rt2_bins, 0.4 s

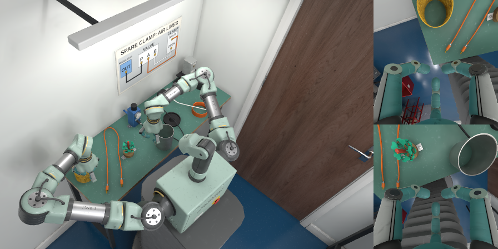R 390 -95 1005, 0 -1 -100, -71 -71 1, 26, tips 0 -21 132, 18 10 132, -18 11 133. L 406 255 1009, 0 0 -100, 37 -93 0, 26, tips 0 21 133, 18 -10 133, -18 -10 133. Base. Camera -221 471 2188, 37 -51 -78, -68 -72 14

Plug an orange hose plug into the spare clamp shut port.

0 124 197 94 129 127 144 208 128 128 128 128 128 128 128 128 128 131 144 97 128 128 42 208 128 128 128 128 128 128 128 128 128 128 128 128
